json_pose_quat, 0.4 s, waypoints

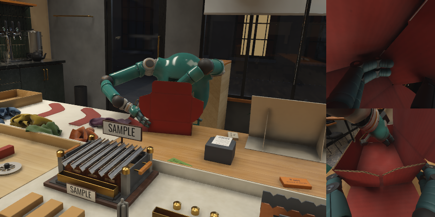R 485 -110 45, -1 91 -42, 100 1 1, 126, tips 0 -86 137, 12 87 137, -12 85 139. L 529 101 24, 46 64 -61, -43 76 48, 66, tips 0 97 131, 12 15 120, -12 14 124. Base. Camera 1936 220 530, -95 -18 -26, -19 98 4
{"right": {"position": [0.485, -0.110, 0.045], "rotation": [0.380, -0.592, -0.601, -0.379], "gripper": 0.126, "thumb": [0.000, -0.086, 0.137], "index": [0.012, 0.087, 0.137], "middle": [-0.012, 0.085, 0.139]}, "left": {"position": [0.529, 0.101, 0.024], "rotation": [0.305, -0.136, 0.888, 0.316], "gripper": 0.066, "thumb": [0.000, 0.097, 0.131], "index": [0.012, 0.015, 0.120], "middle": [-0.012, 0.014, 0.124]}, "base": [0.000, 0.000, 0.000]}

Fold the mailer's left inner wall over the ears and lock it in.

{"right": {"position": [0.485, -0.114, 0.044], "rotation": [0.383, -0.591, -0.603, -0.374], "thumb": [0.000, -0.073, 0.144], "index": [0.012, 0.075, 0.143], "middle": [-0.012, 0.057, 0.149]}, "left": {"position": [0.533, 0.112, 0.018], "rotation": [0.319, -0.156, 0.867, 0.351], "gripper": 0.048, "thumb": [0.000, 0.083, 0.140], "index": [0.012, 0.015, 0.124], "middle": [-0.012, 0.014, 0.125]}}
